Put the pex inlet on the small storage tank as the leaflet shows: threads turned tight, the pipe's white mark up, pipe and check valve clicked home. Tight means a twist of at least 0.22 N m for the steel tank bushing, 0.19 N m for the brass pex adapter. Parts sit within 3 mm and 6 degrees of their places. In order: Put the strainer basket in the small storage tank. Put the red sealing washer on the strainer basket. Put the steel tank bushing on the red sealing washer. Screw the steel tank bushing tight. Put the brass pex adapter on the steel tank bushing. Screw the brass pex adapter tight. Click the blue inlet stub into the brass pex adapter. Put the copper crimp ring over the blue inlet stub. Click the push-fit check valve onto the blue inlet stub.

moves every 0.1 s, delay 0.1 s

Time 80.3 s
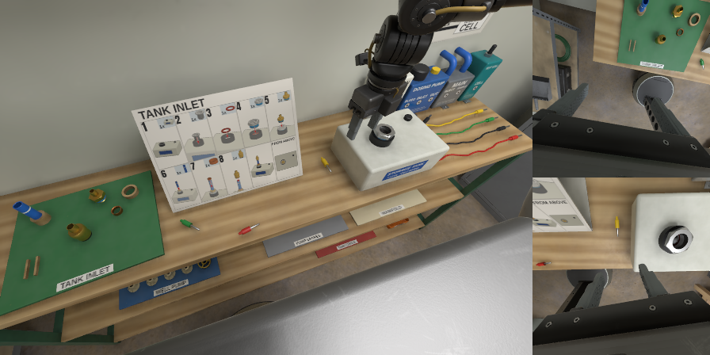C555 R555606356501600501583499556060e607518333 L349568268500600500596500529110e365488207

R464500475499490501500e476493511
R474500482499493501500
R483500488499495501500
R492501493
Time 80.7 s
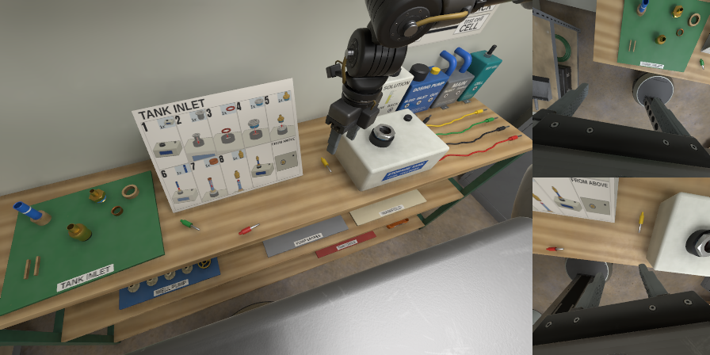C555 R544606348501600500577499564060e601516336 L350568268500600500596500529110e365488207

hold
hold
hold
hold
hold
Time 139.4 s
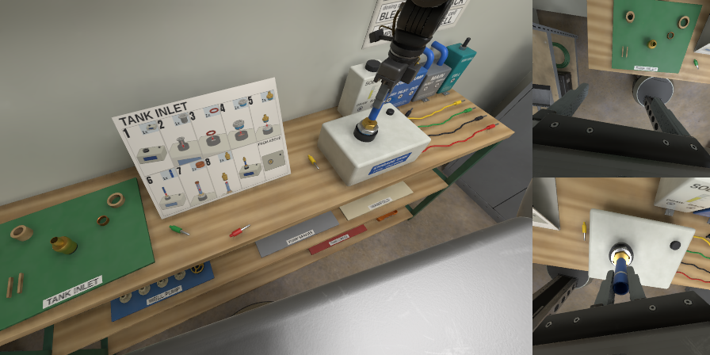C555 R578605385499600501570500571021e608518333 L349568268500600500596500529110e365488207

R502507499
R501507499
R502506499
R502505499
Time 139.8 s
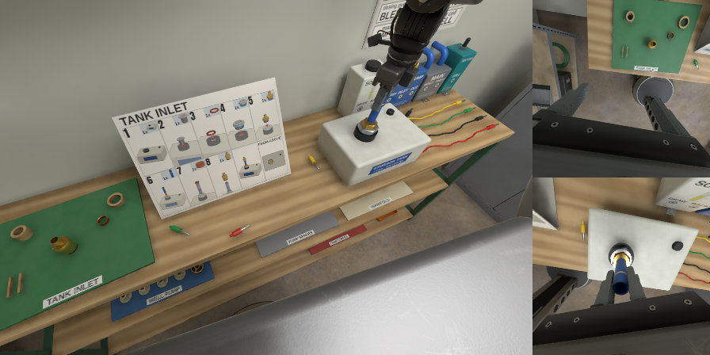C555 R578607384499600500570500571021e608519333 L349568268500600500596500529110e365488207

R502504499 L501499500
R502506499
R502507499
R502509499
R502510499
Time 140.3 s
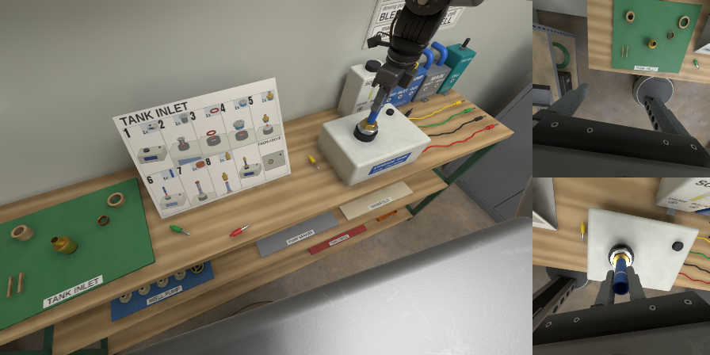C555 R578607385499600501570500571021e608520334 L350568268500600500596500529110e365488208

R502511499
R502512499
R501501501500500500500
R502501500
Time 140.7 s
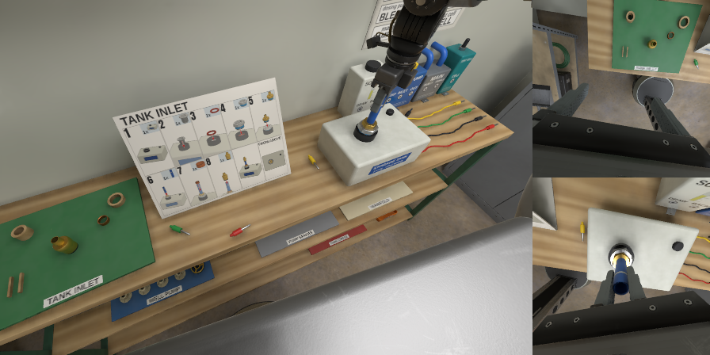C555 R578608385500600501570500571021e608520335 L350568268500600500596500529110e365488208

hold
hold
hold
hold
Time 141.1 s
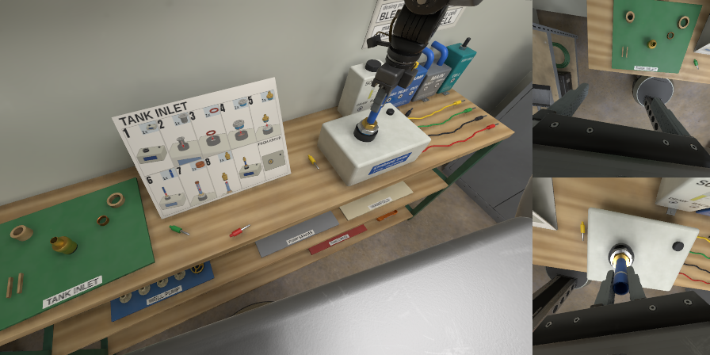C555 R578607385500600501570500571021e608520334 L350568268500600500596500529110e365488207

R502499499
R502498499
hold
hold
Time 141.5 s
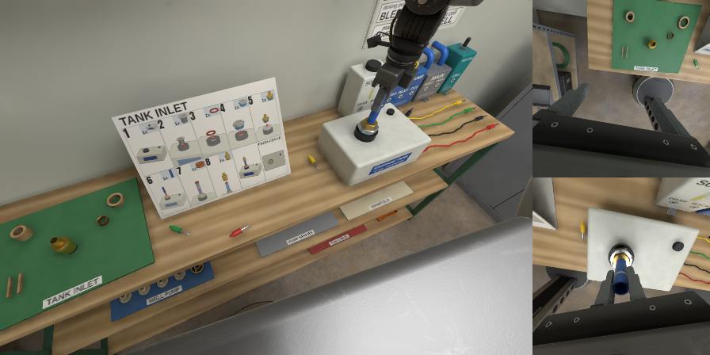C555 R577608384500600500570500572021e608520333 L349568268500600500596500529110e365488207

R500499499500500500500
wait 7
R500500499500500500519
hold
hold
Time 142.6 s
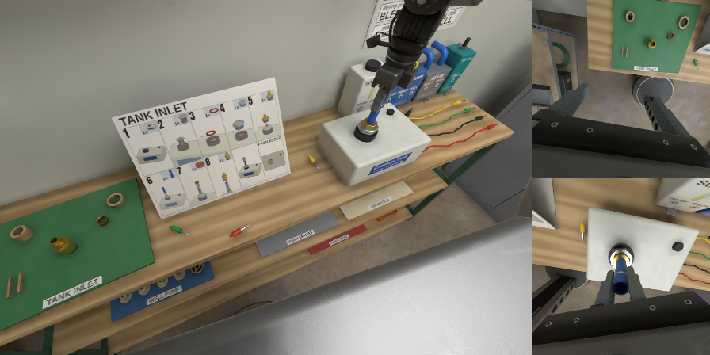C555 R577608384500600500570500572034e608520334 L349568268500600500596500529110e365488207

hold
R500499501
R500490501
R501477500500501500500
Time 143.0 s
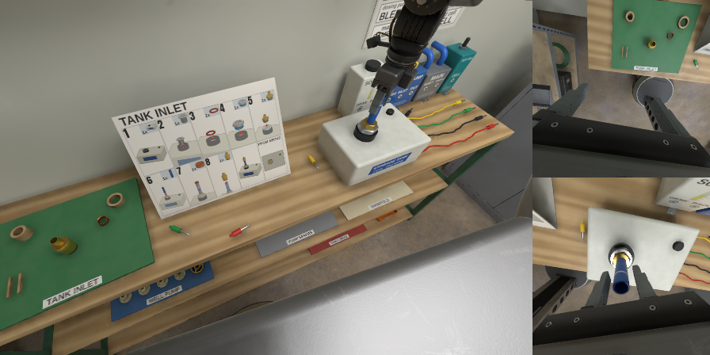C555 R578607384500600500570500572040e607519333 L349568268500600500596500529110e365488207

R500466498
R497462496
R487468492
R474481486499500500504
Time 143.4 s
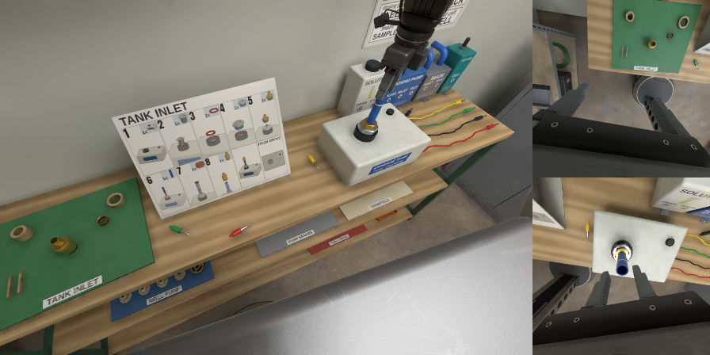C555 R576593383500600501570500571040e607513331 L349568268500600500596500529110e365488208

R460497479e490492502
R452511473e487497506
R447519470
R447523470
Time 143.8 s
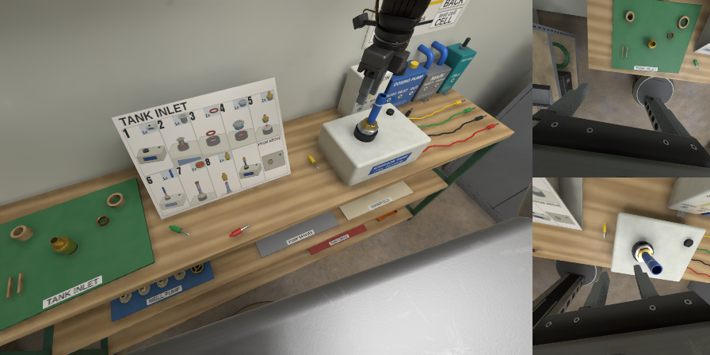C555 R558595373500600500571500571044e602511333 L350568268500600500596500529110e365488207

R446525470
R447526470e468507517
R447526470
R446525470
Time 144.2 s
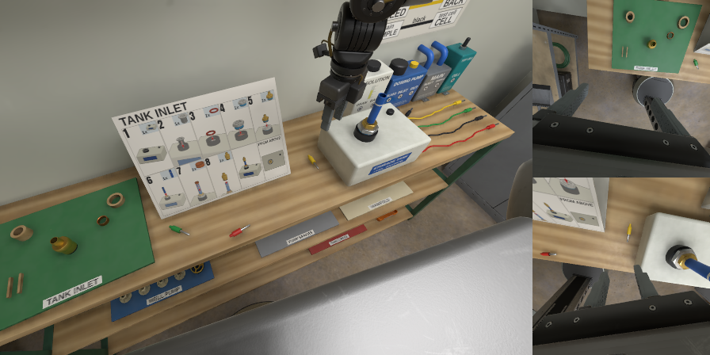C555 R536605361500600500570500571044e589514340 L349568268500600500596500529110e365488207

R451523472
R459520477
R469516482e470507508
R478510488
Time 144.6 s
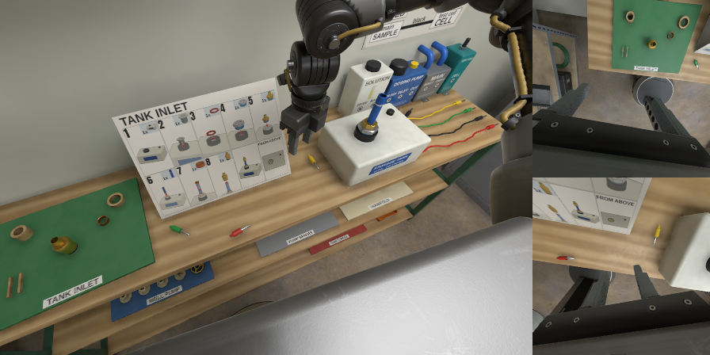C555 R518614352500600500570500571044e574519346 L350568268500600500596500529110e365488207

R488505493
R495502497
R499501499
hold
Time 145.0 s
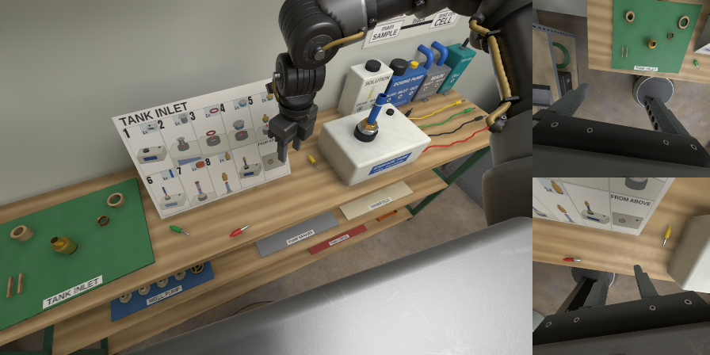C555 R515615350500600500570500571044e570519346 L349568268500600500596500529110e365488207

hold
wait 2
B500500503
B500500512
B500500525
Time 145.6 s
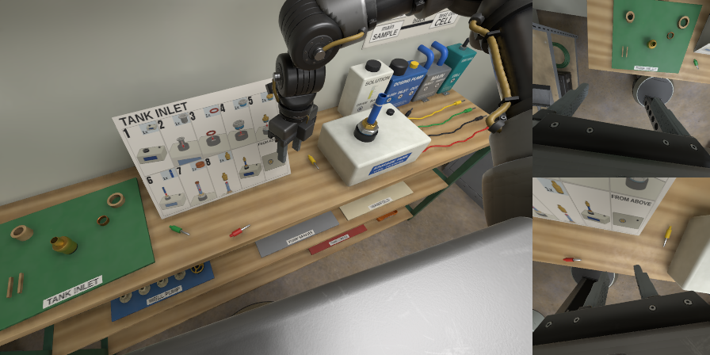C555 R515615350499600500570501571044e570520346 L349568268500600500596500529110e365488207

L499500498 B500500538
R498499499 B500500548
B500500557
B500500565
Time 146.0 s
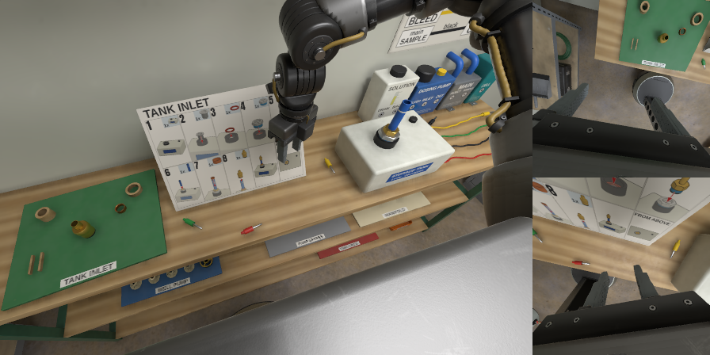C555 R515615350499600500570501571044e567519348 L349568267500600500596500529110e365488204

R500500500 L500500499 B500500570
R500500500500499500500 B500500575
B500500576
L500500499 B500500578
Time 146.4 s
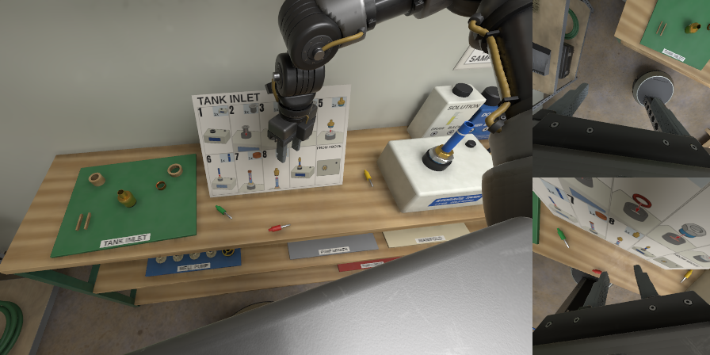C555 R515615350499600500570501572044e566519348 L349568267500600500596500529110e365488203

B500500574
B500500571
L501499500 B500500564
B500500555
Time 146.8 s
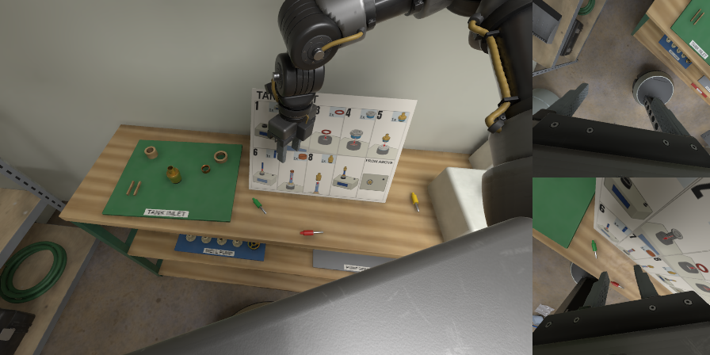C555 R515615350500600500570500572044e568520348 L349568267500600500596500529110e365488204

L501499501 B500500546
B500500536
B500500524
R502500500 L501500501 B500500512
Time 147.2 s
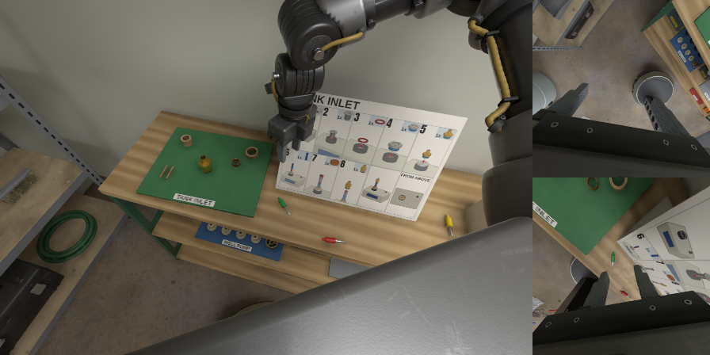C555 R515615350500600500570500572044e569519347 L349568267500600500596500529110e365488206

R502500500500501500500 L502500502
hold
L501499501
hold
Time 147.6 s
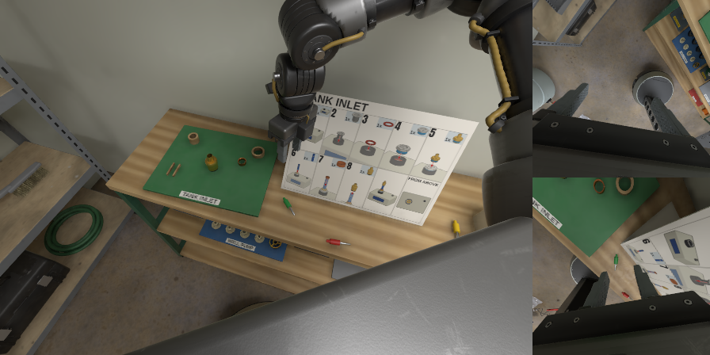C555 R515615350500600500570500571044e570519346 L350568268500600500596500529110e365488207

hold
hold
hold
R490504508
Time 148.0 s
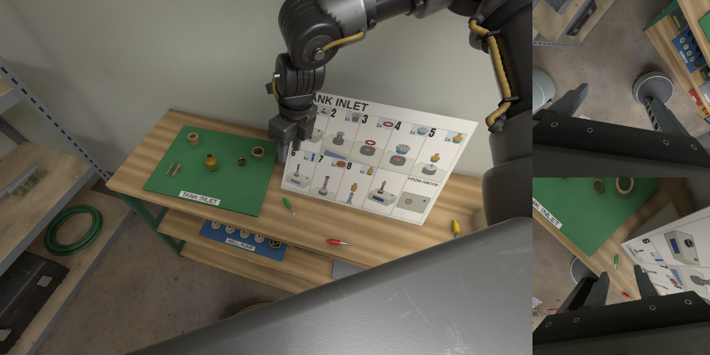C555 R515615350500600500570500571044e570519346 L350568268500600500596500529110e365488207

R479508517
R465515527
R456521533
R452527536e445523503
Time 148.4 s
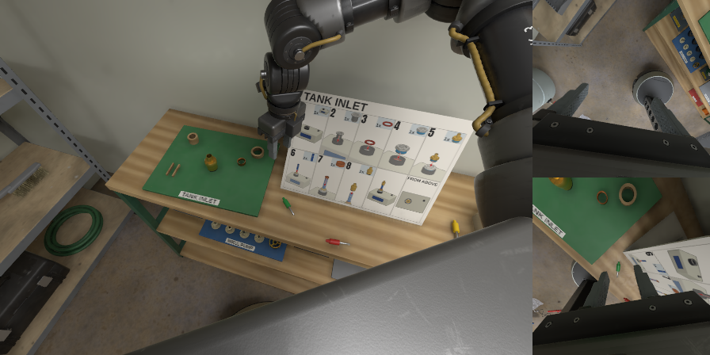C555 R505619358500600499570501571044e557525349 L349568268500600500596500529110e365488207

R454531536e443525499
R457538534
R463543529
R473545520
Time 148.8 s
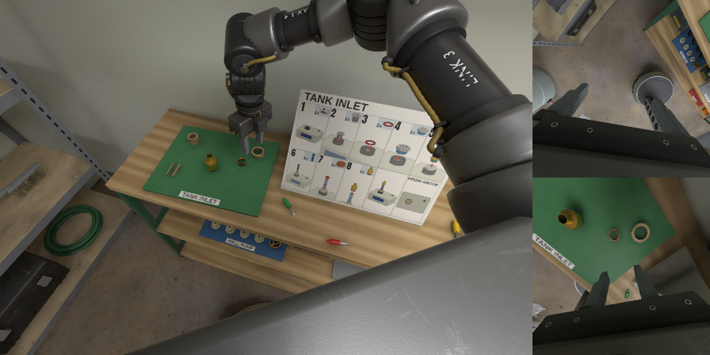C555 R489631371500600499570501571044e539534348 L350568268500600500596500529110e365488207

R483542513
R492534507
R497524503
R499512500
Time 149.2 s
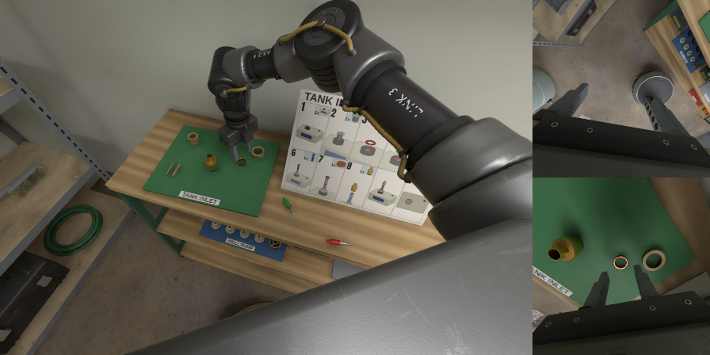C555 R481649377500600499570501571044e526551345 L350568268500600500596500529110e365488207

R500504500
hold
hold
hold
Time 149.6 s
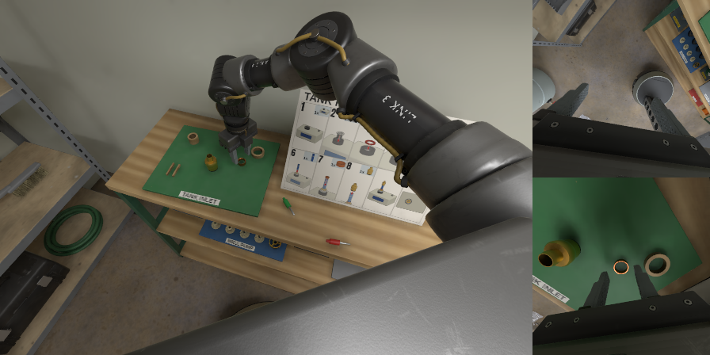C555 R480651377500600500570500571044e526551345 L350568268500600500596500529110e365488207

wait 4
R499506501
R499512501
R499515500
R500513501
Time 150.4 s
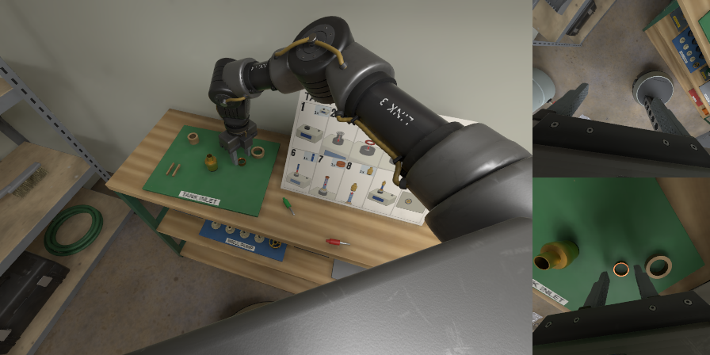C555 R480654377500600500571500571044e524555345 L350568268500600500596500529110e365488207

R500508500
hold
hold
R500500499500500500476
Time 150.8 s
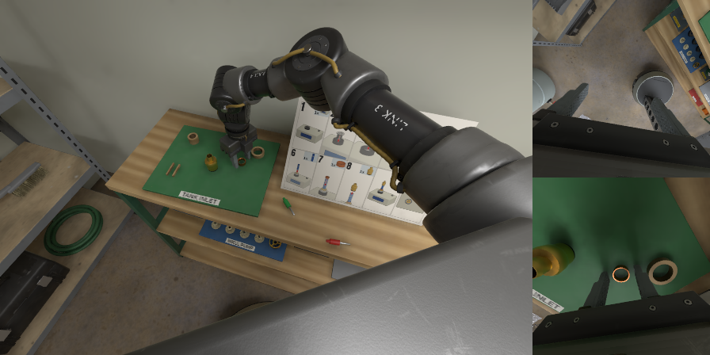C555 R480657377500600500570500571044e524556344 L350568268500600500596500529110e365488207

hold
hold
hold
hold
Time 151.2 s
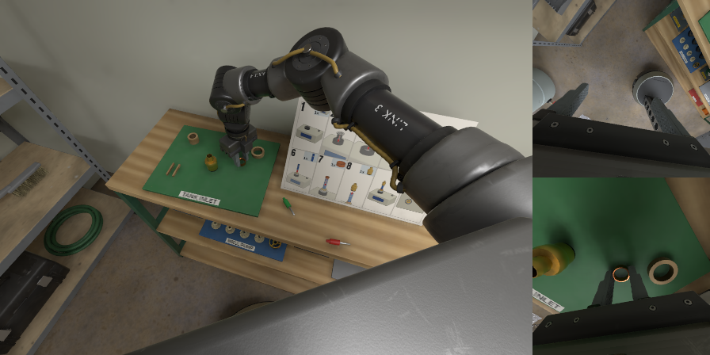C555 R480657377500600500570500571026e524556344 L350568268500600500596500529110e365488207

R501500500500500500492
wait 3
R501485500
R503469498
R511451493
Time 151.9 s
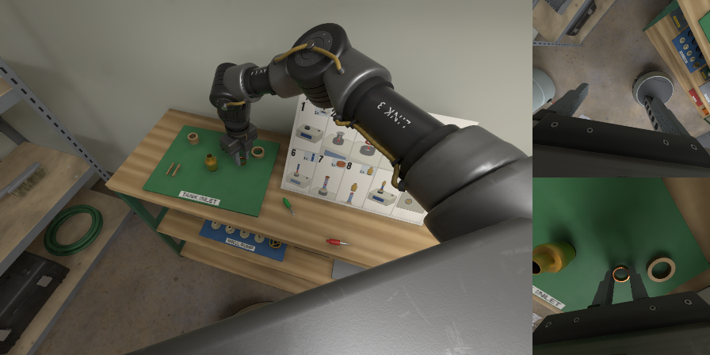C555 R481651377500600500570500571026e526552345 L350568268500600500596500529110e365488207

R522444486
R532441479
R540447473
R546453470
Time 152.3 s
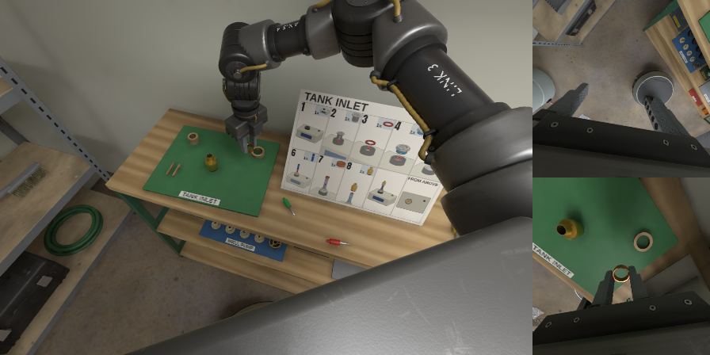C555 R492629369499600501570500571026e545534349 L350568268500600500596500529110e365488207

R548458469
R546465470e551472495
R539473473e542477493
R530481479
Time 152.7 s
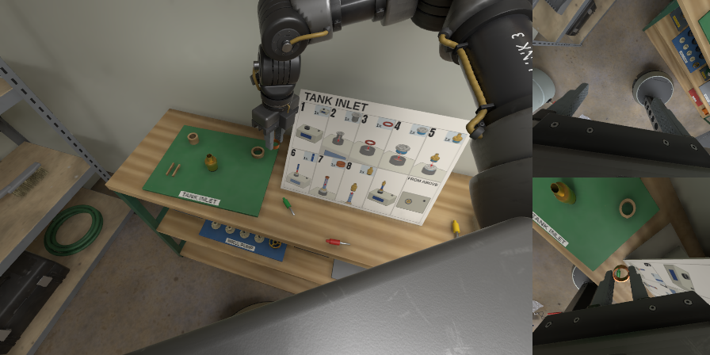C555 R509614357499600501570500571026e566523348 L349568268500600500596500529110e365488207

R520488486
R511494493
hold
hold
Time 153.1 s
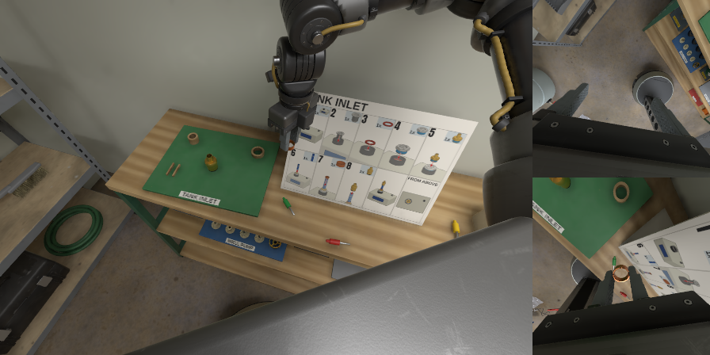C555 R515610354500600500570500571026e572520346 L350568268500600500596500529110e365488207

hold
B500500497
B500500489
B500500477
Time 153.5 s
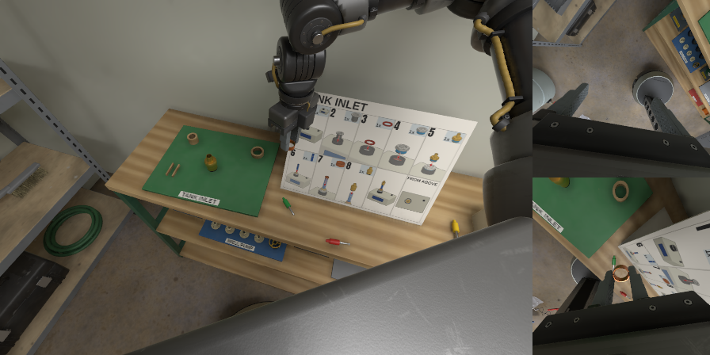C555 R515610354500600500570500571026e572520347 L350568268500600500596500529110e365488208

B500500465
R502501500 L502499502 B500500454
B500500445
R502500500 B500500436
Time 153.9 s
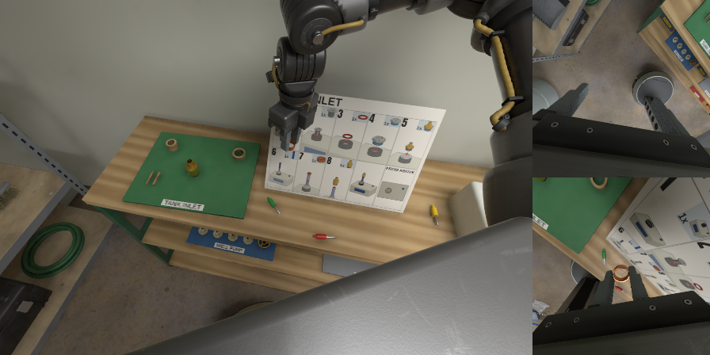C555 R515611353500600500570500571026e572520346 L350568268500600500596500529110e365488208

L501500501 B500500430
B500500426
B500500424
B500500424
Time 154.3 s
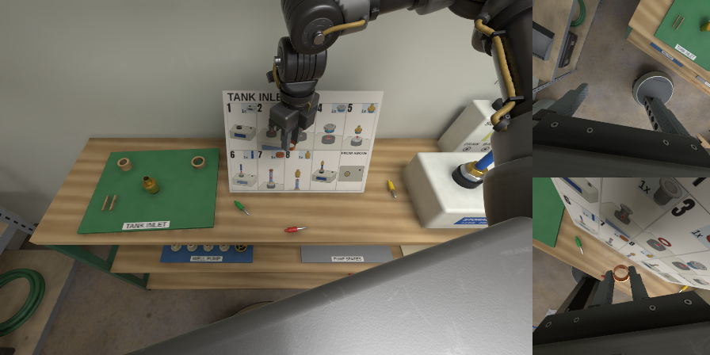C555 R515611353500600500570500571026e569520348 L350568268500600500596500529110e365488204

B500500424
B500500428
B500500432
B500500440
